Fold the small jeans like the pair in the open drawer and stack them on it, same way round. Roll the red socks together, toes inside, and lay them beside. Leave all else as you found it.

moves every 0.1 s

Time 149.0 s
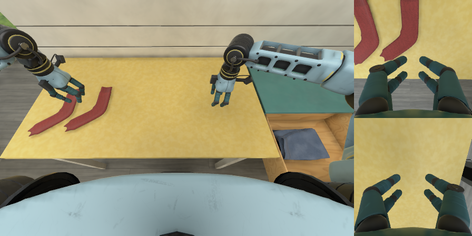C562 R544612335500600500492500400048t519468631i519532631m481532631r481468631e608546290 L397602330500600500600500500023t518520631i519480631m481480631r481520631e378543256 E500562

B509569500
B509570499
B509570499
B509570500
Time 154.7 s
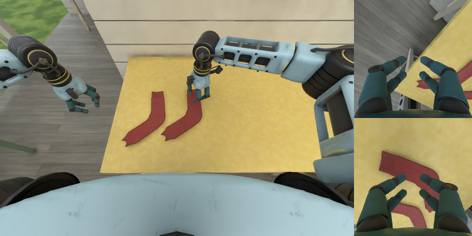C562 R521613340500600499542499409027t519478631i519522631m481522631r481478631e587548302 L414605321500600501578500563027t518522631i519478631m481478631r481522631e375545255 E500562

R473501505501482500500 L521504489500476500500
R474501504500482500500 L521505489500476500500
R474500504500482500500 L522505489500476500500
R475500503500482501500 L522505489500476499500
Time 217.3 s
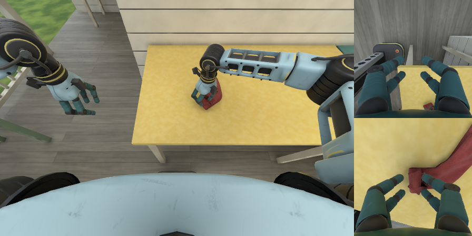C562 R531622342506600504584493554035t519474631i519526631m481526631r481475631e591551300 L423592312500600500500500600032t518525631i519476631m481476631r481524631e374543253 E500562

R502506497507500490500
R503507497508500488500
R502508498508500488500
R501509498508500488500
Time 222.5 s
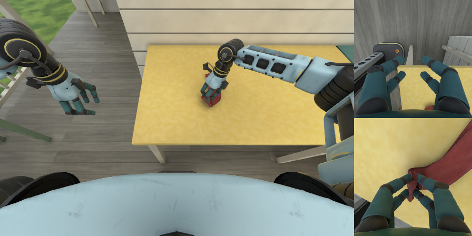C562 R538622346483598489582520554001t518492632i519509632m481506631r481486631e597554296 L423592312500600500500500600032t518525631i519476631m481476631r481524631e374543253 E500562

R509500504489500517500
R509502504489500517500
R509503505490501517500
R509504504490501517500
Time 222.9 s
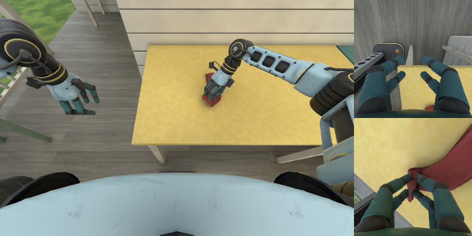C562 R540622347464591477576543549001t518492632i519509632m481505631r481486632e598558295 L423592312500600500500500600032t518525631i519476631m481476631r481524631e374543253 E500562

R508504504490500516500
R508505504490500515500
R507505504491500513500
R506505503493500511500
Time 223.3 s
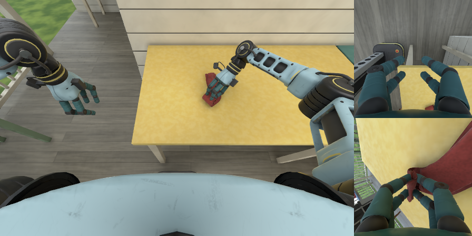C562 R543624349450580467567560543001t518492632i519509632m481505631r481485632e595563296 L423592312500600500500500600032t518525631i519476631m481476631r481524631e374543253 E500562

R504503501495500509500
R503503500496500507500m500484491
hold
hold
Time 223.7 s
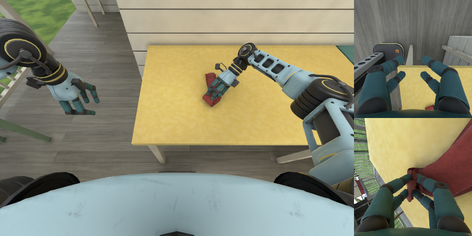C562 R543625349444574464562567541001t518492632i519509632m481505631r481485632e592565297 L423592312500600500500500600032t518525631i519476631m481476631r481524631e374543253 E500562

hold
hold
R502500500502500497500m500485492r500518492
R504500501505500494500t500506496i500490495m500494496r500511495
R505500502506500491500t500491499i500507499m500511500r500497499
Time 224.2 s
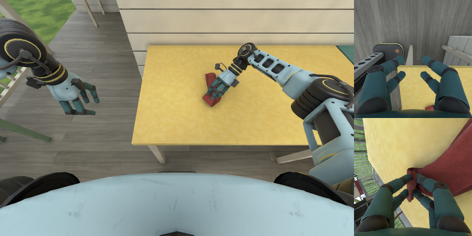C562 R544625350446577465564564542001t518491632i519509632m481505631r481485632e592565297 L423592312500600500500500600032t518525631i519476631m481476631r481524631e374543253 E500562

R505500502507500490500t500481499i500519499m500522500r500487499
R505500502507500489500t500480499i500521500m500523500r500485500
R506500502508500488500i500515500e507487499
R507500503509500487500t500495500m500507500
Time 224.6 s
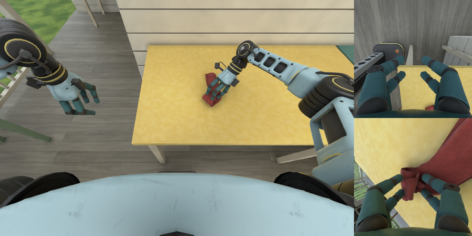C562 R546626351456585472571552547039t518472631i519527631m481527631r481473631e595562296 L423592312500600500500500600032t518525631i519476631m481476631r481524631e374543253 E500562

R507500503510500486500i500502500r500498500
R507501503510500485500
R507501503510500484500
R506500503511500483500
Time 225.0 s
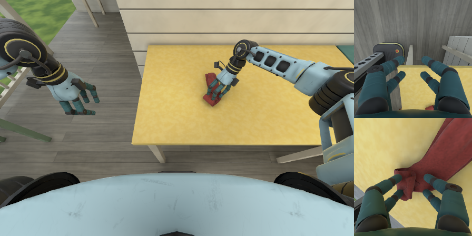C562 R548626352471594482579534552042t518471631i519529631m481529631r481471631e597557295 L423592312500600500500500600032t518525631i519476631m481476631r481524631e374543253 E500562

R505500503511500483500
R505499502512500483500
R504498502511500483500
R503498501511500483500
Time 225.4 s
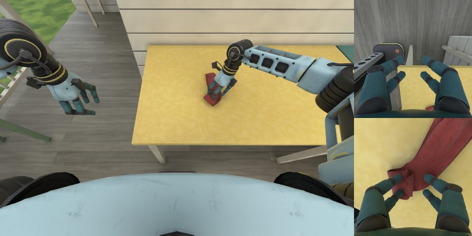C562 R551626354491599495583511554042t518471631i519529631m481529631r481471631e598554295 L423592312500600500500500600032t518525631i519476631m481476631r481524631e374543253 E500562

R502497500511500484500
R501497500511500484500
R500497499510500485500
R500498499507500489500r500501500
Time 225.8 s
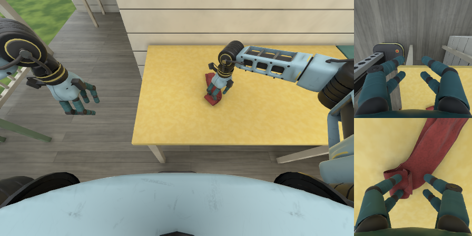C562 R551626355510599507583488554042t518471631i519529631m481529631r481471631e597551297 L423592312500600500500500600032t518525631i519476631m481476631r481524631e374543253 E500562

R500499499t500501500
hold
hold
hold
hold
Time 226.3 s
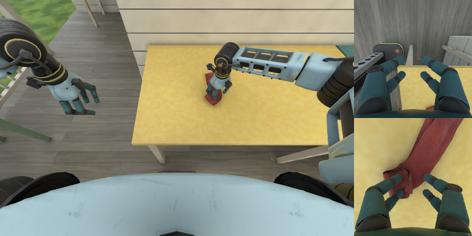C562 R551625355515598510582482554042t518471631i519529631m481529631r481471631e596550297 L423592312500600500500500600032t518525631i519476631m481476631r481524631e374543253 E500562

hold
R501501499
hold
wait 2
R500495498500500501500
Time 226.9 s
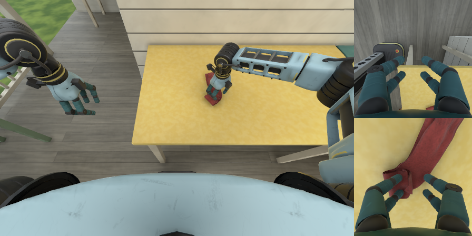C562 R551626355515598510582483554042t518471631i519529631m481529631r481471631e596550297 L423592312500600500500500600032t518525631i519476631m481476631r481524631e374543253 E500562

R500490498499500501500
R500486498499500502500t501500499
R499484499498500502500
R496485497499500502500t500499500
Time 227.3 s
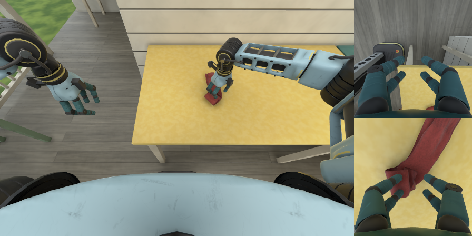C562 R551622354513599509583485554041t519471631i519529631m481529631r481471631e597549297 L423592312500600500500500600032t518525631i519476631m481476631r481524631e374543253 E500562

R493487494
R490490492
R490493492
R492496494t500501500
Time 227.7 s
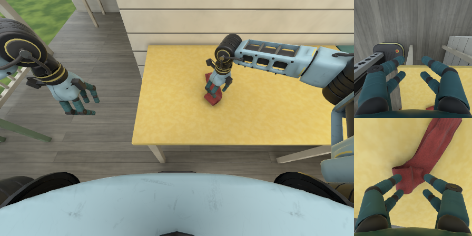C562 R548618352512599508583486554042t519470631i519529631m481529631r481471631e597548297 L423592312500600500500500600032t518525631i519476631m481476631r481524631e374543253 E500562

hold
hold
hold
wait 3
R500499498 B500499501
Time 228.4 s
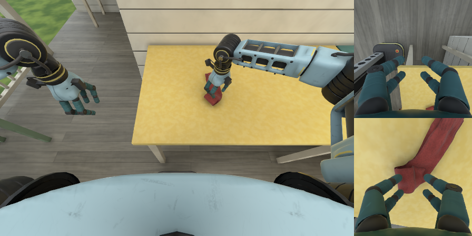C562 R547618352512599508583486554042t519471631i519529631m481529631r481471631e596548297 L423592312500600500500500600032t518525631i519476631m481476631r481524631e374543253 E500562

B500498502
R500499498500501500500 B501497502
R500500498 B501496503
R499500497 B501496503
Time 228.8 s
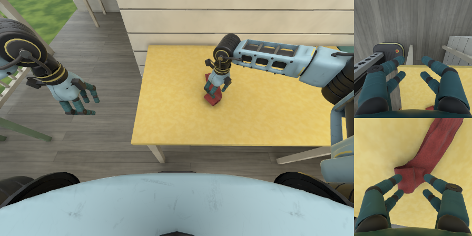C562 R547618351512599508583486553042t519471631i519529631m481529631r481471631e596548297 L423592312500600500500500600032t518525631i519476631m481476631r481524631e374543253 E500562

R499500497500501500500 B500495504
R498499496 B500494504
R498499496500501500500 B501494505
R498500495500501501500 B501494505
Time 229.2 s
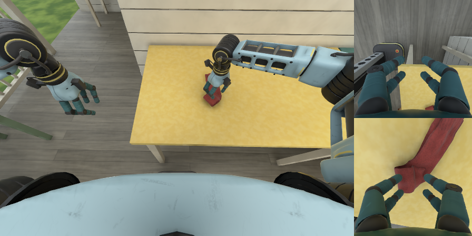C562 R546618350512599508584486553042t519471631i519529631m481529631r481471631e596548297 L423592312500600500500500600032t518525631i519476631m481476631r481524631e374543253 E500562

R498500496500502500500 B501493506
R497500495 B501492506
R498499495500502500500 B502491507
R497499495 B502490507
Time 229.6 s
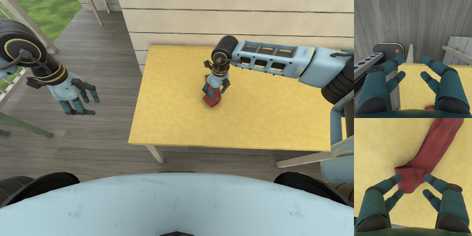C562 R545618349512599507585486551042t519471631i519529631m481529631r481471631e596548297 L423592312500600500500500600032t518525631i519476631m481476631r481524631e374543253 E500562

R497500495500502501500 B501490508
R497500494500502500500 B501490508
R496499493500502500500 B502489508
R495499493500502500500 B502488509
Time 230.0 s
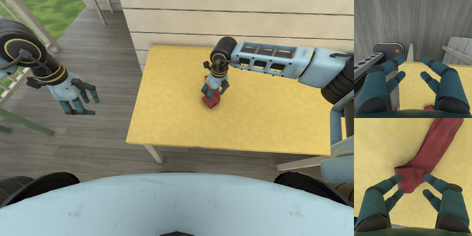C562 R544618347512599507586486549042t519471631i519529631m481529631r481471631e596548297 L423592312500600500500500600032t518525631i519476631m481476631r481524631e374543253 E500562

R496500494500502500500 B502488510
R496500494500503500500 B502487510
R495499493 B502487510
R495500493500503500500 B502487510
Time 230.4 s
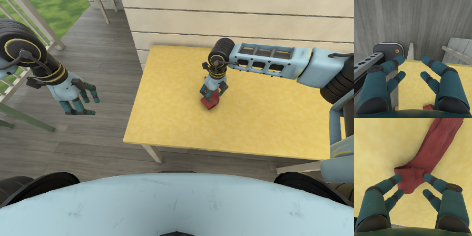C562 R542618346512599507587486547042t519471631i519529631m481529631r481471631e596548297 L423592312500600500500500600032t518525631i519476631m481476631r481524631e374543253 E500562

R494500492 B502486511
R494500493500503500500 B502485511
R494499493500503500500 B502485511
R495499492500503501500 B502485512
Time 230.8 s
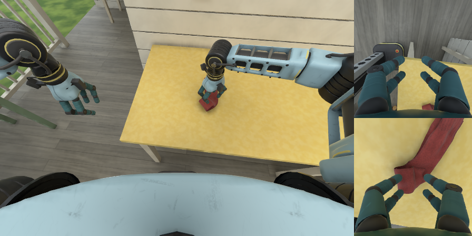C562 R539618343513599506589486544042t519471631i519529631m481529631r481471631e594548297 L423592312500600500500500600032t518525631i519476631m481476631r481524631e373543253 E500562

R494499492500503501500 B502484512
R493500492500503500500 B503484512
R493500492500503500500 B503484513
R493500493500503500500 B503484513
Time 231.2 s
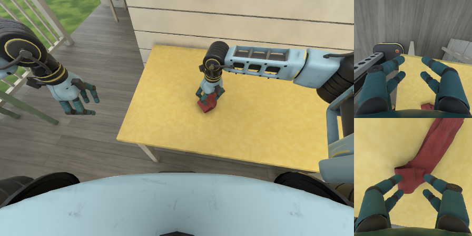C562 R537618341513599506590486540042t519471631i519529631m481529631r481471631e594548298 L423592312500600500500500600032t518525631i519476631m481476631r481524631e373543254 E500562

R493500492500503500500 B502483513
R493499491500503500500 B502483513
R493499491500503500500 B502483514
R492499492500504500500 B503482513
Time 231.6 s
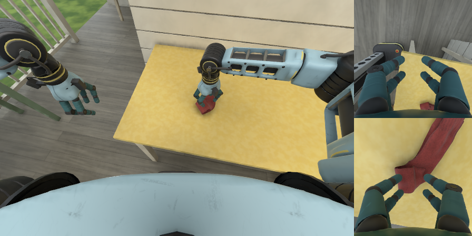C562 R534618338513599506592486537042t519471631i519529631m481529631r481471631e593548298 L423592312500600500500500600032t518525631i519476631m481476631r481524631e373543254 E500562

R492500493500504500500e495497503 B503482513
R493500493500504500500 B503482514
R492500492500503500500 B503482514
R491499491500503500500 B503482514
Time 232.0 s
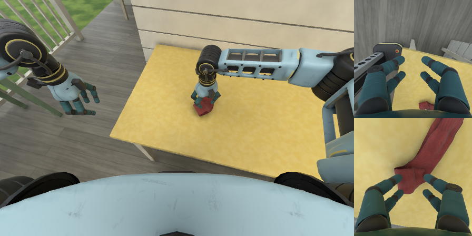C562 R532618336514599505593486533042t519471631i519529631m481529631r481471631e591548299 L423592312500600500500500600032t518525631i519476631m481476631r481524631e373543253 E500562

R492499491500503500500 B503482514
R492500492500504501500 B503482514
R492500493500504501500 B503482514
R492500493 B502482514
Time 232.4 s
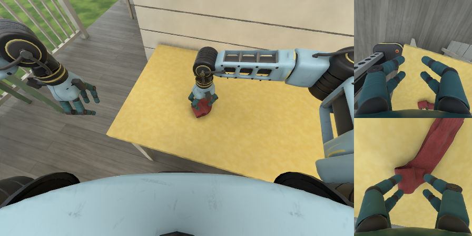C562 R529618334513599504595486529042t519471631i519529631m481529631r481471631e589548300 L423592312500600500500500600032t518525631i519476631m481476631r481524631e373543254 E500562

R491499493500503500500 B502482514
R491499492500503500500 B503482514
R491499492500504500500 B503483514
R492500493500504500500 B503483513
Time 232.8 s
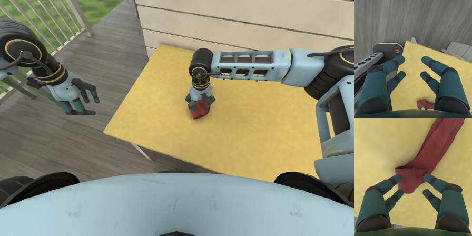C562 R525618331514599504596486525042t519471631i519529631m481529631r481471631e587548301 L423592312500600500500500600032t518525631i519476631m481476631r481524631e373543253 E500562

R491500493 B503483513
R492500493500503500500 B503482513
R492500493500503500500 B502483513
R492499494500504500500 B502483513
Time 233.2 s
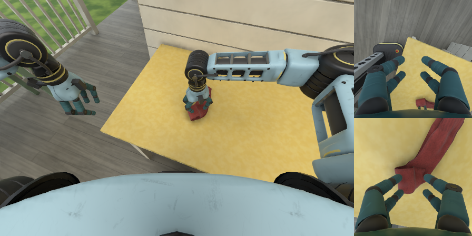C562 R523618330514599503596486522042t519471631i519529631m481529631r481471631e586548302 L423592312500600500500500600032t518525631i519476631m481476631r481524631e374543253 E500562

R492499494500503500500 B502483513
R492499494500503500500 B503484513
R492500494500503500500 B503484513
R492500494500503500500 B502484512
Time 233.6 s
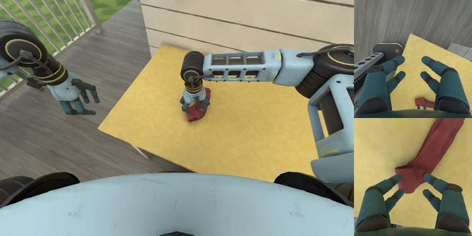C562 R519618328514599503597485518042t519471631i519529631m481529631r481471631e583549303 L423592312500600500500500600032t518525631i519476631m481476631r481524631e374543253 E500562

R492500495500503501500 B502485512
R493499494500503501500 B502486511
R492499495500503500500 B502486511
R493500495500503500500 B502486511
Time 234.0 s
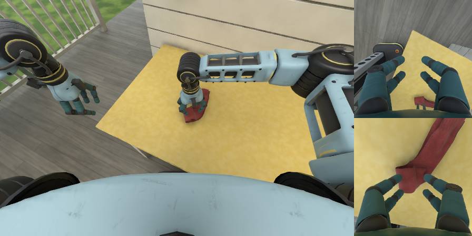C562 R517618326514599502598486515042t519471631i519529631m481529631r481471631e581549304 L423592312500600500500500600032t518525631i519476631m481476631r481524631e374543253 E500562

R494500495 B502486511
R494500495500502500500 B502487510
R494499495500502500500 B502487509
R493499496500503500500 B502488509
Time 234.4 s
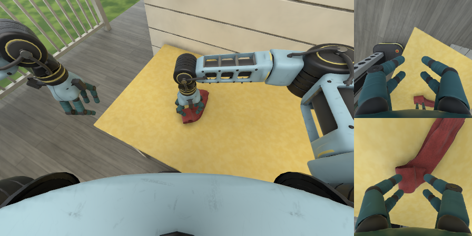C562 R514618325514599502598486512042t519471631i519529631m481529631r481471631e579549304 L423592312500600500500500600032t518525631i519476631m481476631r481524631e374543253 E500562

R494500496 B502488509
R495500496500502500500 B502489509
R495500496501502500500 B502490508
R495499497 B501491507
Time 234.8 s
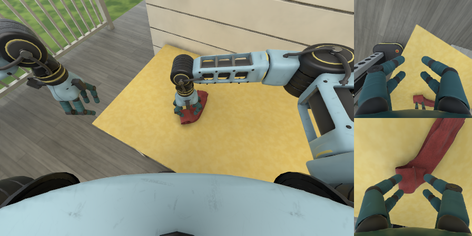C562 R512618324514599502598486510042t519471631i519529631m481529631r481471631e577549305 L423592312500600500500500600032t518525631i519476631m481476631r481524631e374543253 E500562

R495499497500502501500 B501491507
R496499497500502501500 B501491507
R497500497 B501492506
R497500497500502500500 B501492506
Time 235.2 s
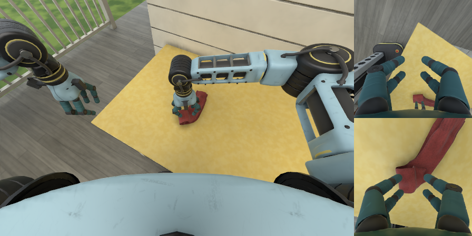C562 R510618323514599501599486508042t519471631i519529631m481529631r481471631e576550305 L423592312500600500500500600032t518525631i519476631m481476631r481524631e374543253 E500562

R496500497 B501493505
R497499497 B501494505
R498499498500501500500 B501495504
R498499498 B501495504
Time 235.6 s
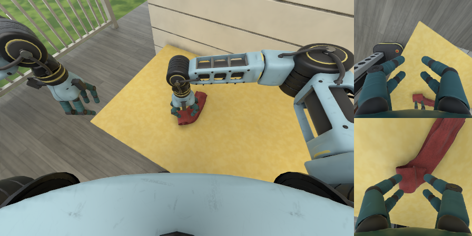C562 R509618323514599501599486506042t519471631i519529631m481529631r481471631e575550306 L423592312500600500500500600032t518525631i519476631m481476631r481524631e374543253 E500562

B501496503
R499500498 B500497502
B500498502
B500498502
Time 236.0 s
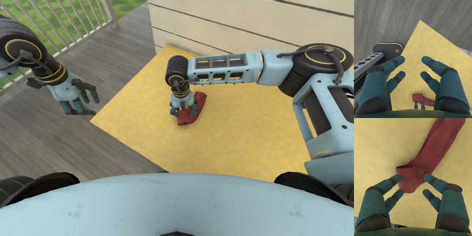C562 R509618322514599501599486506042t519471631i519529631m481529631r481471631e574550306 L423592312500600500500500600032t518525631i519476631m481476631r481524631e374543253 E500562

R500499499500501500500
hold
hold
R500500499
hold
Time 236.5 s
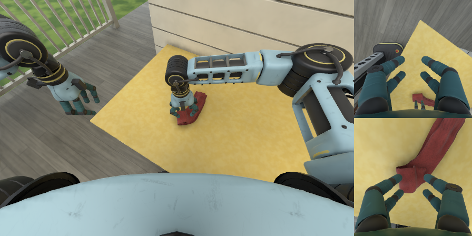C562 R508618322514599501599486505042t519471631i519529631m481529631r481471631e574550306 L423592312500600500500500600032t518525631i519476631m481476631r481524631e374543253 E500562

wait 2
R499500499500500499500t500496500i500503500m500503500r500496500
R496502498500500498500
R493504498501500496500t500497500i500503500
R491506497501500495500
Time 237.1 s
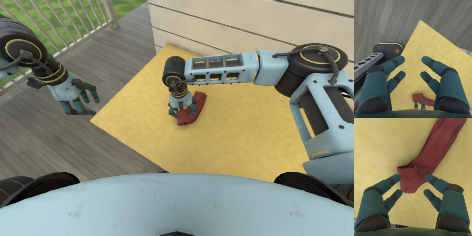C562 R507619322516599501599484505047t519468631i519531631m481532631r481468631e572550307 L423592312500600500500500600032t518525631i519476631m481476631r481524631e374543253 E500562

R491509498501500494500
R493511498500500494500
R495513499501500494500
R497513499501500494500
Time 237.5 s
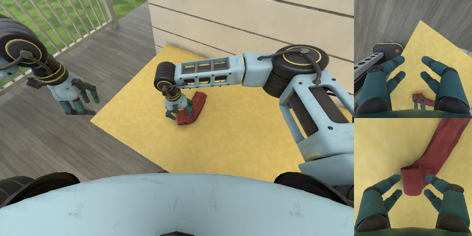C562 R505622322524597501597476505048t519468631i519532631m481532631r481468631e565552307 L423592312500600500500500600032t518525631i519476631m481476631r481524631e374543253 E500562

R498514499501500494500
R500514498500500495500
R501512499500500496500
R501509499
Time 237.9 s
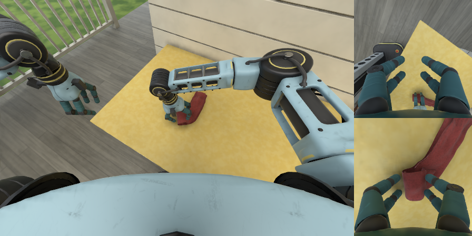C562 R504627322529596501595471505048t519468631i519532631m481532631r481468631e560554307 L423592312500600500500500600032t518525631i519476631m481476631r481524631e374543253 E500562

R501505499
R501502499
hold
hold
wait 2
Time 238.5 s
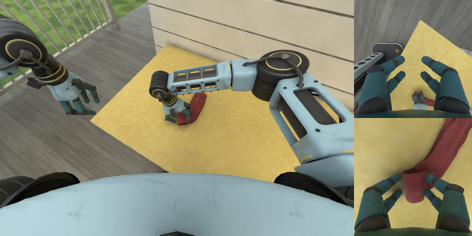C562 R504629322531595501595469505048t519468631i519532631m481532631r481468631e560554307 L423592312500600500500500600032t518525631i519476631m481476631r481524631e374543253 E500562

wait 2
R501499500501500499500t500505500i500495500m500495500r500505500
R502500500501500498500
R501500499500500497500t500505500i500495500m500495500r500505500
R501500499500500497500t500505500i500495500m500495500r500505500
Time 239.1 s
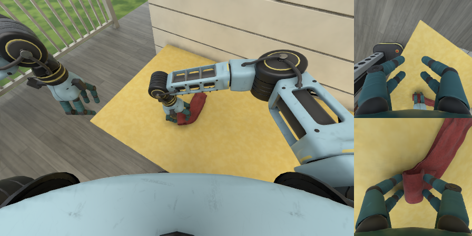C562 R504629322533594501594467505038t519473631i519528631m481527631r481472631e559554307 L423592312500600500500500600032t518525631i519476631m481476631r481524631e374543253 E500562

Rt500505500i500495500m500495500r500505500
R501500499500500498500t500505500i500495500m500495500r500505500
R501500499500500497500t500505500i500495500m500495500r500505500
R501500499500500496500t500505500i500495500m500495500r500505500
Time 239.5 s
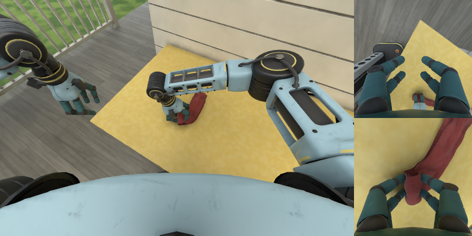C562 R504629322536593501593464505026t519479631i519522631m481522631r481478631e557555307 L423592312500600500500500600032t518525631i519476631m481476631r481524631e374543253 E500562

R501500499501500496500t500505500i500495500m500495500r500505500
R501501499501500496500t500505500i500495500m500495500r500505500
R501501499501500496500t500505500i500495500m500495500r500505500
R501500499500500496500t500505500i500495500m500495500r500505500
